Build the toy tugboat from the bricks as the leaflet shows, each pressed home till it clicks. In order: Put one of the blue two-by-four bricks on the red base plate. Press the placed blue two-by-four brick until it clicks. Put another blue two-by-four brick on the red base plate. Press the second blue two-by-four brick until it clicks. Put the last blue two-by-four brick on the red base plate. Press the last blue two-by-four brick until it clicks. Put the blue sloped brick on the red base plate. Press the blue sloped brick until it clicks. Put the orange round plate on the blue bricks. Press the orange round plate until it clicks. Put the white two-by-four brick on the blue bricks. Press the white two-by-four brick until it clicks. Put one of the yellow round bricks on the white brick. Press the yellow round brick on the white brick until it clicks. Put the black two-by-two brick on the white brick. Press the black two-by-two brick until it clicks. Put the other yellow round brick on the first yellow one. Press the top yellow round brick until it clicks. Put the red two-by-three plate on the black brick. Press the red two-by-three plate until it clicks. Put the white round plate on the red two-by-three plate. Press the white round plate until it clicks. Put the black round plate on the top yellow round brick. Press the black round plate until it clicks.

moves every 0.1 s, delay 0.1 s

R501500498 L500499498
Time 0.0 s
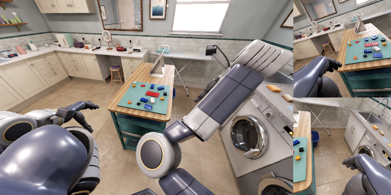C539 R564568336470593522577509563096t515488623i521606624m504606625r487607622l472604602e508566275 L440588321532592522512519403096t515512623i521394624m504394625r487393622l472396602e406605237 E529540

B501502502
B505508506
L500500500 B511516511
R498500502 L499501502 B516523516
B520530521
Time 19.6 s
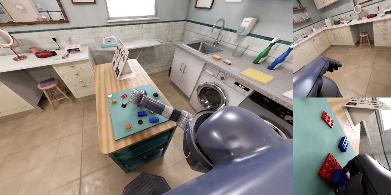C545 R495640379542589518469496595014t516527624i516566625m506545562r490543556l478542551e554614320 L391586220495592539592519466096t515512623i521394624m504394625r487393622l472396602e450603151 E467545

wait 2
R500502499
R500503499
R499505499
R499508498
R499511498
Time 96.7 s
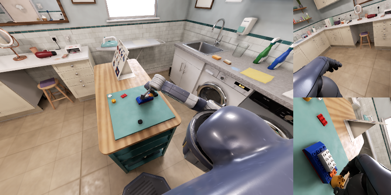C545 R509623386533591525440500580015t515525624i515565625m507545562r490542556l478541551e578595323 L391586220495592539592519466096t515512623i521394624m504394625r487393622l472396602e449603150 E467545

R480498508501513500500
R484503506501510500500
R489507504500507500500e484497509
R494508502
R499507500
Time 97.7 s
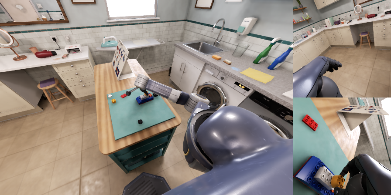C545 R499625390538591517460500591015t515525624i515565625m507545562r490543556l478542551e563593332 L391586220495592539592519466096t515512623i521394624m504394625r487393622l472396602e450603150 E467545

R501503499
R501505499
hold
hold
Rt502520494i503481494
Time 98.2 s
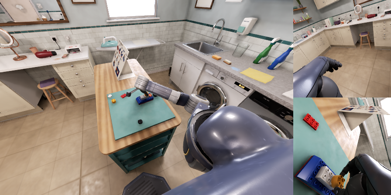C545 R499627390538591517460500592015t515525624i515565625m507545562r490543556l478542551e563594332 L391586220495592539592519466096t515512623i521394624m504394625r487393622l472396602e450603150 E467545

R500499500t501507499i501493499
Rt500499500i500501500
R501497499t500498500i500502500
R501489499t500497500i500503500
R501481499t500496500i500504500
R500486499i500505500m500499505r500498504l500498504
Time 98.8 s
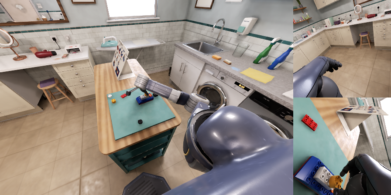C545 R499623389538591517460500592021t515521625i515569626m507545562r490543556l478542551e563593332 L391586220495592539592519465096t515512623i521394624m504394625r487393622l472396602e449603150 E467545

Rt500499500m500499506r500499504l500499503
Rm499501507r500498507l501498506
Rm499500506l501499503
Rt500506500i500495500m499500506r500499506l501499505
R501500499501499500500t500513500i501487500m500499504
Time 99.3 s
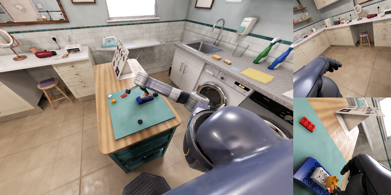C545 R499622390538591517460500592022t515521625i515573626m506544572r490540564l479539557e563592333 L391586220495592539592519466096t515512623i521394624m504394625r487393622l472396602e450603150 E467545

R501500498502499501500t500513500i501487500
R501501498502499501500i500493500
R502501498502499501500t501509497i501490497m500500499r500500499
R502501499502498501500t500502500i500496500m500500501r499500500
R501501499502498501500t500507498i501492498m500500499r500500499
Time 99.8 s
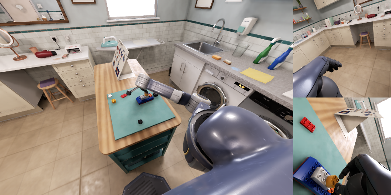C545 R499622389537591521458496591000t515536623i516557625m506543573r490540566l479539559e564593332 L391586220495592539592519466096t515512623i521394624m504394625r487393622l472396602e450603150 E467545

R501501498t502516494i503484493m500500497r500500497l500500498
R501501498501499501500t500501500i500498500m500500501r501500500l500500501
R501505499t501508497i501492497m500500499r500500499l500500499
R500509499t500496502i499506502m500500502r500500502l500500501
R500511499t500496502
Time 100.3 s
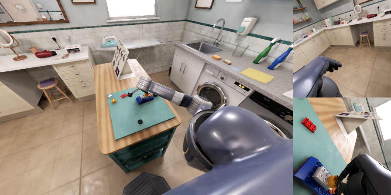C545 R499624389535591524456493589000t515541622i517552624m506543573r490540565l479539559e566595330 L391586220495592539592519466096t515512623i521394624m504394625r487393622l472396602e449603150 E467545

R499513498500500500500t500494503e501503498
R501512499t501493502i499505501
R501511501t502492503i499505502
R502502501t502490503i499505502
R502493501t502489503i499506502
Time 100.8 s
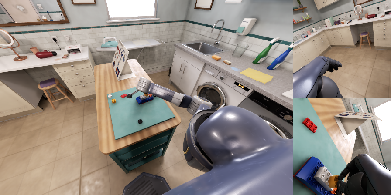C545 R499625390535590525456492589000t514541623i516555625m506543574r490540566l479539559e566595331 L391586220495592539592519466096t515512623i521394624m504394625r487393622l472396602e449603151 E467545

R502492502t502491502
Rt500499500i500500499
Rt499504499i500498499
hold
Ri500499500
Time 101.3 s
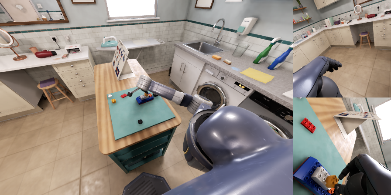C545 R499622389535591524456493589002t515534625i516558625m506544574r490540566l479539559e566594330 L391586220495592539592519465096t515512623i521394624m504394625r487393622l472396602e449603150 E467545

hold
R505498502t500492500i499508500
R512496506499499499500t500484500i499517500
R521499511t500482500i499518500
R529507515498499499500e517498491
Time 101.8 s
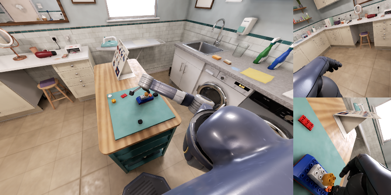C545 R503622391536590524455495589016t515525625i515569626m506544574r490540566l479539559e568594330 L391586220495592539592519465096t515512623i521394624m504394625r487393622l472396602e450603150 E467545

R532515517497499499500e517501489
R529520516497499499500e514504489
R522522512498499499500e509505491
R515519507
R508513503500500499500
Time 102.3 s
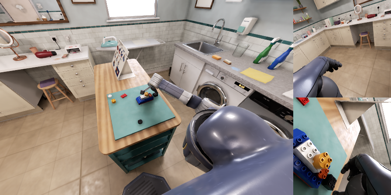C545 R517632399537591520454500589029t514516625i515577625m506544574r490540566l479539559e575595324 L391586220495592539592519465096t515512623i521394624m504394625r487393622l472396602e449603150 E467545

hold
hold
hold
hold
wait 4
R500505498500499500500t500508500i500495500
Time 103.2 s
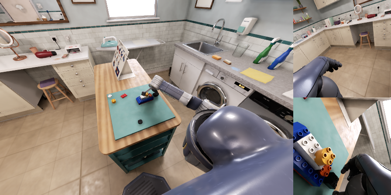C545 R518634400538590520454500589029t514516625i515577625m506544574r490540566l479539559e576596323 L391586220495592539592519466096t515512623i521394624m504394625r487393622l472396602e449603150 E467545

R499511498500498501500
R500512499t500508500i500494500
R500509499t500506500i500494500
R500505499t500506500i500494500
Rt500503500i500494500
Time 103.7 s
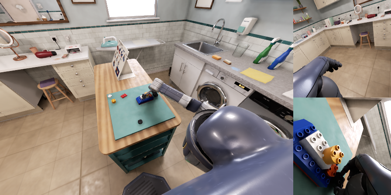C545 R518639400537591521452500588016t514526625i515570626m506543574r490540566l479539559e576599321 L391586220495592539592519466096t515512623i521394624m504394625r487393622l472396602e449603150 E467545

R501500499t501507498i501494498
Rt502516495i502485495m500500497r500500497l500500498
Rt503525491i504476491l501500497
R500497499t503526491i504475492m500500497r500500497
R500486499m500500497r500500497l501501497
R500475499m500500497r500500497
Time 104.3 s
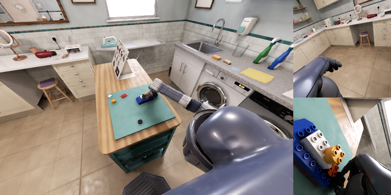C545 R518639400537591520452500588013t515528624i515568625m506543571r490540563l479539557e576599321 L391586220495592539592519465096t515512623i521394624m504394625r487393622l472396602e449603150 E467545

R500481499m500500497r500500497l500500498
Ri503475491m500500497r500500497l500500498
hold
Rm500500497r500501497l500501498
R501499499
